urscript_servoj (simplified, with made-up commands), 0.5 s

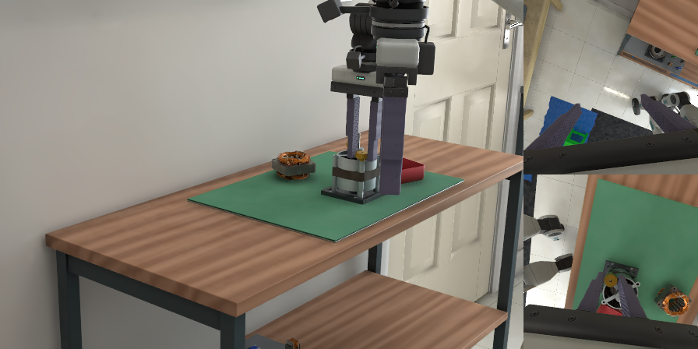R joints 125 29 -130 104 -63 65 173, 449 -155 905, 0 0 -100, 91 -42 0, 32. L joints -17 120 23 94 119 -92 15, 408 447 1045, 0 0 -100, 0 -100 0, 128. Torso joints 309. Base. Camera 432 1514 1343, 12 -95 -28, -99 -13 2
right: servoj([2.1743, 0.5121, -2.2620, 1.8075, -1.1056, 1.1366, 3.0145])
right: rq_move(191)
left: servoj([-0.2904, 2.0944, 0.4068, 1.6330, 2.0746, -1.6066, 0.2545])
left: rq_move(0)
set_torso([0.309])
set_base([0.000, 0.000, 0.0000])

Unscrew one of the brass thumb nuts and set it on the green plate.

right: servoj([2.1742, 0.5120, -2.2617, 1.8074, -1.1056, 1.1367, 3.0154])
right: rq_move(255)
set_base([0.000, 0.000, 0.0002])
